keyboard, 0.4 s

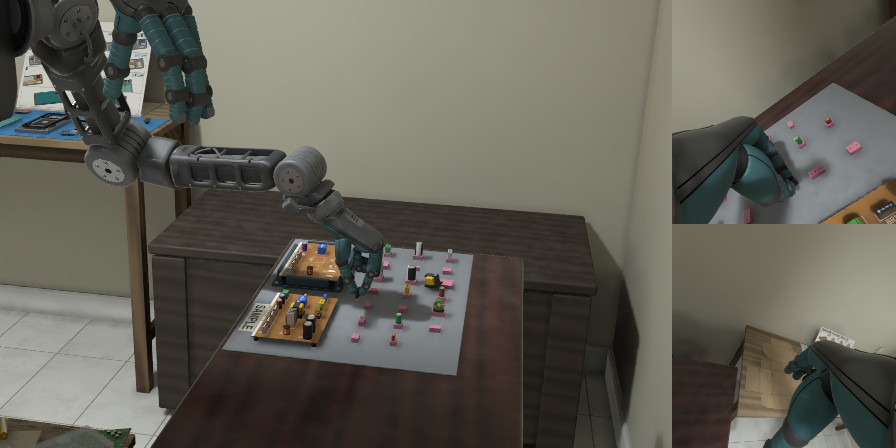R -159 175 814, 0 100 0, 78 0 -62, 96, tips 15 -12 123, 21 106 124, 4 106 125, -13 107 122. L 52 635 1444, 2 100 -1, -98 2 19, 0, tips 15 -39 124, 17 -54 126, 6 -44 68, -10 -40 60. Base. Camera 682, 1 34 94, 100 -2 0

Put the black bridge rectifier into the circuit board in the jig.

L> a27 r1 w111 k1 q3 l3 middle 0 0 -3 ring 0 -1 -3
